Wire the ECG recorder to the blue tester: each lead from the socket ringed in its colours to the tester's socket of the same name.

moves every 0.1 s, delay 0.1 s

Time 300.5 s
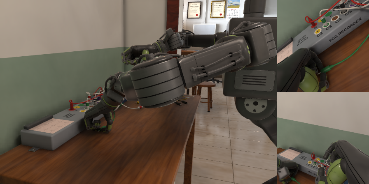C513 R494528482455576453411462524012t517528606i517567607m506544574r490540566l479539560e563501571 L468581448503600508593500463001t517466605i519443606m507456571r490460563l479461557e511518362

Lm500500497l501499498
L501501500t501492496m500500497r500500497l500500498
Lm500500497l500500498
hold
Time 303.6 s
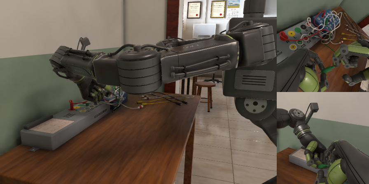C513 R482539455455576453411462524021t517522606i517573607m506544574r490540566l479539560e542511547 L479548455585551515541454422001t518466606i520444608m507455563r490457556l478458551e503515376

hold
R498502502501500500500t501505500i501495500
R496505504501501501500
R493509505502503502500t500504500i500495500
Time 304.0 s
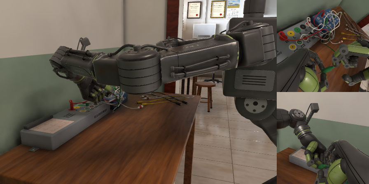C513 R482539455455576453411461523020t517522606i517572607m506544574r490540566l479539560e542511547 L479548455585551514541453421001t517466606i520444608m507455563r490457556l478458551e503515376

R491511506502504502500t500502500i500497500
R492510502
R494508499501501501500t500502500e498503496
R497505497t500500499i501498499r500500499e497500494
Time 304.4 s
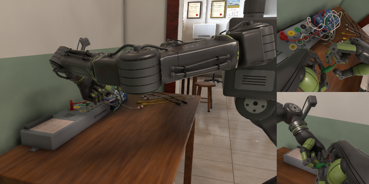C513 R478544457451576457413459526013t517527606i517567608m506543573r490540566l479539560e542514546 L479548455585551514541453422001t517466606i520444608m507455563r490457556l478458551e503515376

R498503497t500505498i501493498m500500499r500500497l500500498
Rt500501500i500498500m500500501r499500500l500499500
Rt500505499i500495499m500500499r500500498l500500498
Rt500498501i499504501m500500503r500500502l500500501
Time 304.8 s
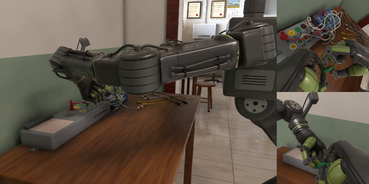C513 R477545456451576458413458526008t517530605i518562606m506543571r490540565l479539559e541514544 L479548454585551514541453422001t517466606i520444608m507455563r490457556l478458551e503515376

Rt500498501r500500501
Rt500497501
Rt500503501i500496501m500501504
Rt500505500i500496500m500501503
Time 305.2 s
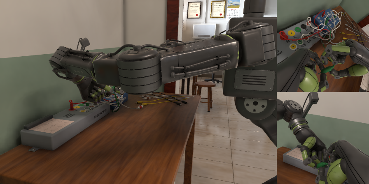C513 R477545456451576458413458526011t517528606i517566607m506543572r490540566l478539559e541514544 L479548455585551514541453422001t517466606i520444608m507455563r490457556l478458551e503515376

Ri500495500 Lt503491496i501508495
Rt500499499i500495500m500500501
Ri501495500
Ri501495500
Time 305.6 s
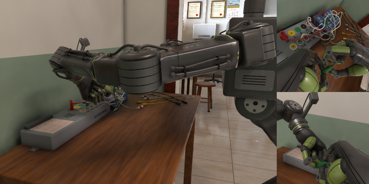C513 R477545456451576458413458526006t517531607i518560608m506544573r490540566l478539560e541514544 L479548454585550514541453422001t518466606i520444607m507455563r490457556l478458551e503515376

Ri501495500
Ri500495500
Ri500495499
Rt501507498i501494496m500500501r500500499l500500499
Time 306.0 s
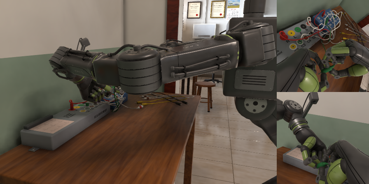C513 R477545456451576458413458526005t517529606i519555608m507543572r490540566l478539560e541514544 L479548455585550514541453422001t518466606i520444607m507455563r490457556l478458551e503515376

Rt502515494i503488491m500500498r500500497l501500497
Rt503521490i504483487m500500497
Rt502520489i504482487m500500497r500500497l501501497
Rt502520488i504481486m500500497r500500497l501501498
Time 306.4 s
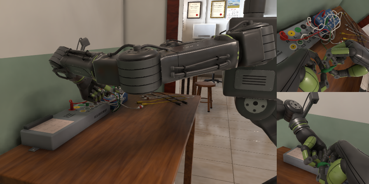C513 R477545456451576457413458526001t517532607i519554608m507543571r490540563l479539557e541514544 L479548455585551514541453422001t518466606i520444607m507455563r490457556l478458551e503515376

Ri505480486m500500497l500500498
Rm500500497r500500497l500500498
hold
R500500500t503520487i505479485m500500497r500501497l500501498
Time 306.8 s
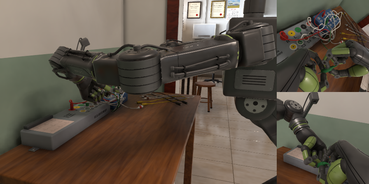C513 R477545456451576457413458526001t517533607i519555609m507544569r490540560l479540555e541514544 L479548455585551514541453422001t518466606i520444607m507455563r490457556l478458551e503515376

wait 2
Rm500500497r500501499l500501498
L501499501
hold
Rt503520487m500501497r499501499
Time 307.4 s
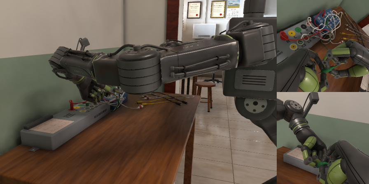C513 R477545456451576457413458526001t517533607i519555609m507544565r490541557l478541551e541514544 L478548454585550514541453422001t518466606i520444607m507455563r490457556l478458551e503515377

hold
L501499501
hold
hold
L502498500
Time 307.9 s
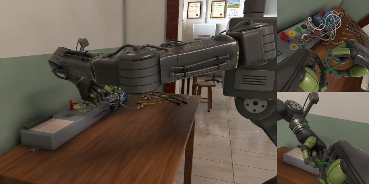C513 R477546456451576457413458526001t517533607i519555609m507545562r490542556l478542551e541514544 L478548455585550514541453422001t518466606i520444607m507455563r490457556l478458551e503515377

L501499501
L501499501
hold
hold
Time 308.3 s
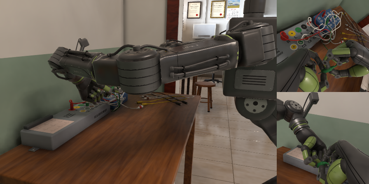C513 R477546456451576457413458526001t517534607i519555609m507545562r490542556l478542551e541514544 L478548454585551514541453422001t518466606i520444607m507455563r490457556l478458551e503515377

Lt503492496i500507496
Lt501497499i500503499
Lt500501500i500499500
Lt500503500i501497500
Lt500505500i500496500
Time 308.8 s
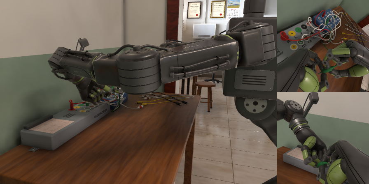C513 R477546456451576457413458526001t517534607i519555609m507545562r490542556l478542551e541514544 L478548454585551514541453422002t518466607i520443608m507455563r490457556l478458551e503515377

Lt500508500i499490500m500501504r500502504l501502502
Lt499507500i498492500m500501507r500501504l501502503
Lt500502500m500502507r500502507l501502506
Lt500499500m500500506
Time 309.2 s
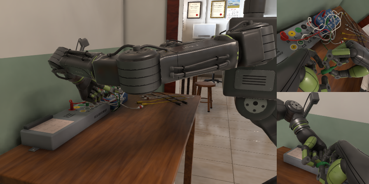C513 R477546455451576457413458526001t518533607i519555609m507545562r490542556l478542551e541514544 L478548455585551514541453422014t518474607i519435608m507456567r490459559l479460553e503515377

Lt500498500i499500500m500500504r500500503l500501503
Lm500499503r500500502l500500502
L501497500r500500502l500500502
L500495500r500500502
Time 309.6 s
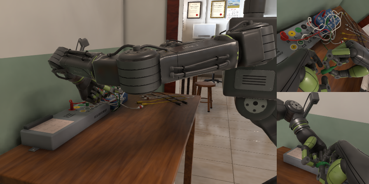C513 R477546455451576457413458526001t518533607i519555609m507545562r490542556l478542551e541514544 L478548455585551514541453422013t517473607i517433607m507457573r490459564l479461558e503515377

L495493498500499501500r500500502
L489491494499499502500
R497497504502499499500 L489488488498499506500
R492495508505498497500 L495485484497498512500
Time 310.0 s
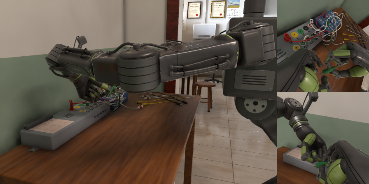C513 R477546456451576457413458526001t518533607i519555609m507545562r490542556l478542551e541514544 L475546453584552515542453422013t517473606i517433608m507456574r490459566l479461559e502513378

R483492515512495494500 L507483479495496519500
R476489521518492490500 L519481475493495525500
R469487527522491488500e497450495 L526480473491494528500
R464488530523490487500e497451488 L529480474491493529500
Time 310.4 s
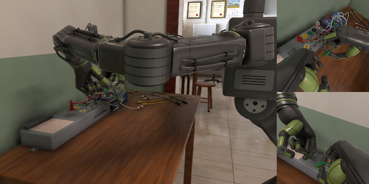C513 R469544462461586468408463513001t518533607i519554609m507545562r490542556l478542551e541504545 L476540444567573514557461428013t517473606i517433608m507456574r490459566l479461559e508507363

R462493533523490487500 L530481474491494529500
R462500533521490488500 L530482474491494528500
R465508531518491490500 L528483477492495526500
R469515528516493491500 L525486480493496523500
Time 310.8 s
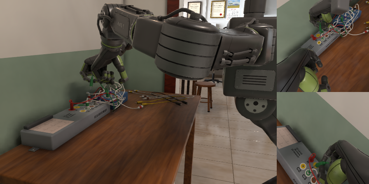C513 R454542476481598495402481489001t518534607i519554609m507545562r490542556l478542551e539488538 L487534432528596508577482439013t517473606i517433608m507456574r490459566l479461559e523501345

R476521522512495493500 L519490485494497517500
R484523515508496496500 L513493491496497511500
R493524509505498498500e495522489 L507496496498499505500
R499522504
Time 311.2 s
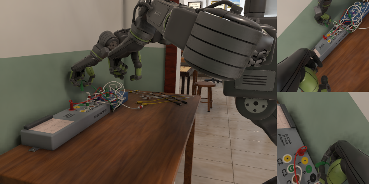C513 R443550486491599511402494479001t518534607i519555609m507545562r490542556l478542551e535494528 L494530425501600501583500445013t517473606i517433608m507456574r490459566l479461559e532499338

R501517501
R501510500 L502499501500500500500
R502504500e500507500
hold
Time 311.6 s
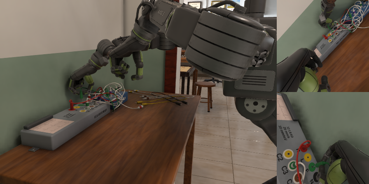C513 R442558487492599513403495478001t518534607i519555609m507545562r490542556l478542551e534500527 L494529424500600500583500445013t517473606i517433608m507456574r490459566l479461559e533499338

L501499501
hold
R501499501
R500500501500500502500
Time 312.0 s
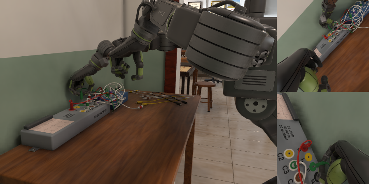C513 R442558487492599513403495478001t518534607i519555609m507545562r490542556l478542551e534501527 L494529424500600500583500445013t517473606i517433608m507456574r490459566l479461559e533499338

R500502502501500503500
R499504503501500503500
R499506504501500503500
R500507503
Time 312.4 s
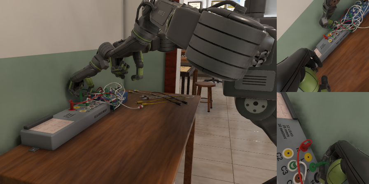C513 R441560487488598514403492478001t518534607i519555609m507545562r490542556l478542551e534502528 L494529424500600500583500445013t517473606i517433608m507456574r490459566l479461559e533499338

R501506501500500501500
R501504501500500501500
R501503501
R501504501
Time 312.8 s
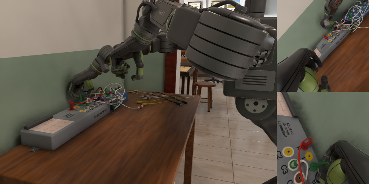C513 R441562488486598515403490478001t518534607i519555609m507545562r490542556l478542551e534503528 L494529424500600500583500445013t517473606i517433608m507456574r490459566l479461559e533499338

hold
hold
hold
R501502501
R501504501
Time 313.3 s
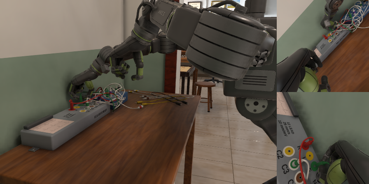C513 R441562488487598515403490478001t518534607i519555609m507545562r490542556l478542551e534504528 L494529424500600500583500445013t517473606i517433608m507456574r490459566l479461559e533499338

R501507501
R501509501
R501509501
R501511501
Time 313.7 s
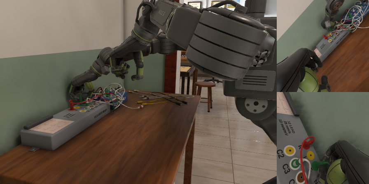C513 R441564488486598515403490478001t518534607i519555609m507545562r490542556l478542551e534505528 L494529424500600500583500445013t517473606i517433608m507456574r490459566l479461559e533499338

R501513501
R502515501
R501515501
R502516501
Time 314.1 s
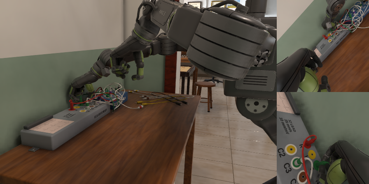C513 R441565488486598514403489478001t518534606i519555609m507545562r490542556l478542551e534506528 L494529424500600500583501445013t517473606i517433608m507456574r490459566l479461559e533499338

R502518501
hold
hold
R500501501i505479485r500501499
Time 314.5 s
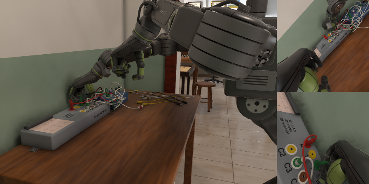C513 R441565488485598514403489478001t518534606i518556609m507545562r490542556l478542551e534506528 L495529424499600500583501445013t517473606i517433608m507456574r490459566l479461559e533499338

R501501501t502514497i503483493m500499502r500501501l500500501
Rt502497511i499505510m500499506r500499504l500499503
Rt498477517i496530516m500498510r500498508l501497506
R502504501t495471515i497533513m499500508r500499505l501498504
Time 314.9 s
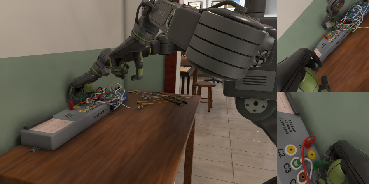C513 R441565488486598514403490478001t518533609i518555612m507544564r490542558l478541552e534506528 L494530424500600500583500445013t517473606i517433608m507456574r490459566l479461559e533499338

Rt497475507i498527505m499500508r500500502
R503504498t498475503i500511500m499501508r500500502l500500502
R505504495t500475500i500504500
R506502490t501476499m500501505
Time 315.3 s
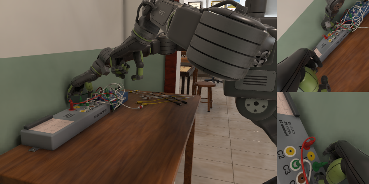C513 R441564487486598515403490478037t514515624i515589625m506543573r490541563l478539556e534505528 L494529424500600500583501445013t517473606i517433608m507456574r490459566l479461559e533499338

R507498486t503482498r500500502l501500502e499506496
R508492484e499508497
R509486484t502494499m501500500e500506498
R507481489t501506501m500499498e499497498
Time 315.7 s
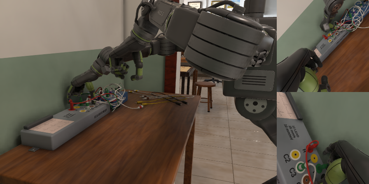C513 R443562483487598515403491478060t515492623i515590625m506544578r490541566l479539559e534506527 L494530424500600500583500445013t517473606i517433608m507456574r490459566l479461559e533499338

R506480493t500510501m500499496
R506480494t500511501
R505478494t500508500
R506479494t501506500
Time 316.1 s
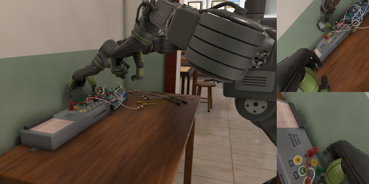C513 R445555478486598515403490478052t515499624i515590625m506543575r490541566l479539559e534504527 L494529424500600500583500445013t517473606i517433608m507456574r490459566l479461559e533500338

R506479494t500502500
R505482495
R505485496
R504489497t500499500
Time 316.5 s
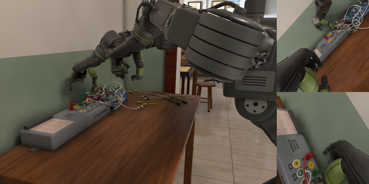C513 R447546476487598515403490478048t515504624i515590625m506543574r490541566l479539559e534500527 L494529424500600500583500445013t517473606i517433608m507456574r490459566l479461559e533500338

R502492499
hold
hold
R502499501
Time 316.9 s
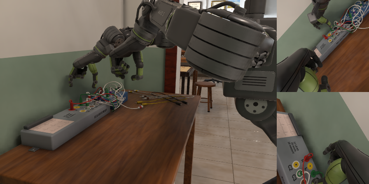C513 R448543475487598515403490478048t515503624i515590625m506543574r490541566l479539559e534498527 L494529424500600500583500445013t517473606i517433608m507456574r490459566l479461559e533500338

hold
B500500499
B501499489
B501498471
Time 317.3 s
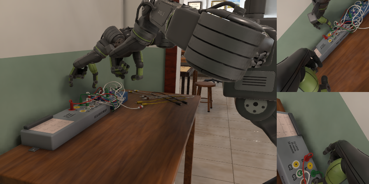C513 R448543475487598515403490478048t515503624i515590625m506543574r490541566l479539559e534498527 L494529425500600500583500444013t517473606i517433608m507456574r490459566l479461559e533500338

B502497455
R501499502 B502496446
B503496448
B502497459
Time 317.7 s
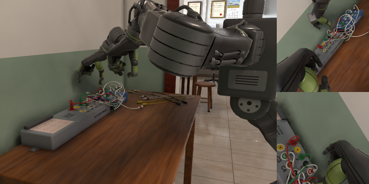C513 R452544498489598516401490492049t515503624i515590625m506543574r490541566l479539559e543498536 L491530441500600500575500434013t517473606i517433608m507456574r490459566l479461559e519500349

B501498477
hold
hold
hold
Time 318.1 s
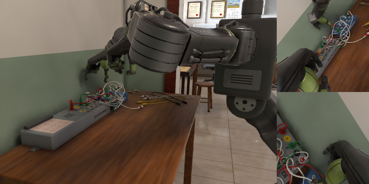C513 R455543507490598517401490498049t515503624i515590625m506543574r490541566l479539559e550498542 L490529449500600500571500429013t517473606i517433608m507456574r490459566l479461559e511500357

hold
hold
hold
hold
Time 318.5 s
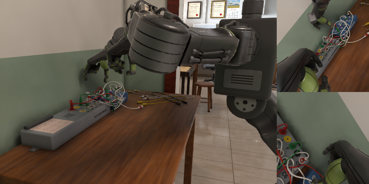C513 R455543507490598517401490497049t515503624i515590625m506543574r490541566l479539559e549498541 L490529449500600500571500429013t517473606i517433608m507456574r490459566l479461559e511500357

R503499500i500499499 L501499501
R508500501499502500500t500505496i500491489 L500498504503500500500
R515501503498505500500t501511488i501488482 L498497509508499499500
R528503505496509499500t500511484i501490485 L495496516514498498500
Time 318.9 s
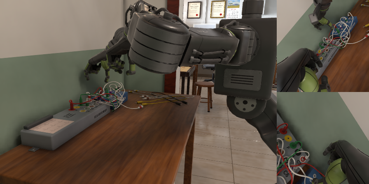C513 R457544507490598516400490500041t516507622i515583619m506543574r490541566l479539559e550498542 L490529450500600504571502430013t517473606i517433608m507456574r490459566l479461559e511500357

R541505507494513498500t500509486i501491492 L492495523520498498500
R551505509493516498500t500510493i501490499 L490495530526498498500
R558506510492518499500t501509498i501495500e523500532 L488495533529497497500
R560510509491519499500t501504499i501495500 L489495531528497497500e501505499
